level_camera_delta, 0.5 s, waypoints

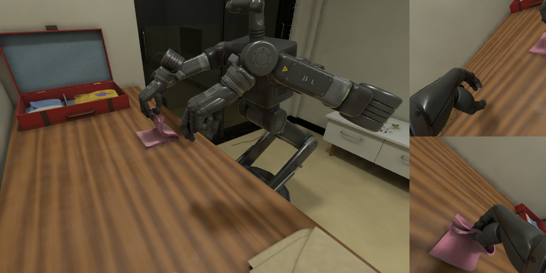R -203 371 787, -1 100 -1, -85 -2 -53, 1, tips 15 34 126, 21 50 126, 4 48 126, -12 47 121, -27 49 109. L -10 280 488, -10 99 -2, 97 10 20, 30, tips 15 -24 125, 24 -69 125, 6 -69 125, -10 -40 66, -21 -39 59. Base. Camera 471, 0 51 86, 100 0 0

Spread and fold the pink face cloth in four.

R501499501500500501499t501521493i499490496m501495498r500500500l500500500 L501500501500500500501t500500500i500500501r500500499l500500500 B498500500
